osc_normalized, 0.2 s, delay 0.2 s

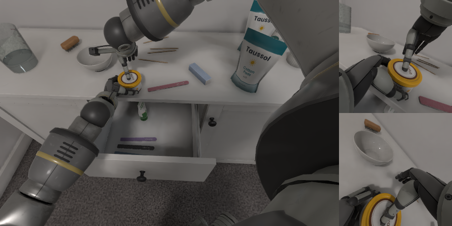R 767 -210 262, -2 3 -100, 89 -45 -3, 81, tips 10 -19 100, 18 88 105, 3 90 105, -11 90 102, -24 88 86. L 721 -183 225, 11 -85 -52, -99 -11 -3, 65, tips 12 2 104, 20 -76 106, 5 -76 105, -9 -36 47, -18 -36 42. Camera 290 -42 674, 45 -34 -82, -60 -80 0

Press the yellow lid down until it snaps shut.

[-0.001, -0.002, 0.083, 0.000, 0.000, 0.000, -0.87, 0.010, 0.021, 0.002, 0.000, 0.000, 0.000, 0.000, 0.000, 0.000, 0.000, 0.000, 0.000, 0.000, 0.000, 0.000, 0.000, 0.000, 0.000, 0.000, 0.000, 0.000, -0.25, 0.000, 0.000, 0.000, 0.000, 0.000, 0.000, 0.000, 0.000, 0.000, 0.000, 0.000, 0.000, 0.000, 0.000, 0.000]
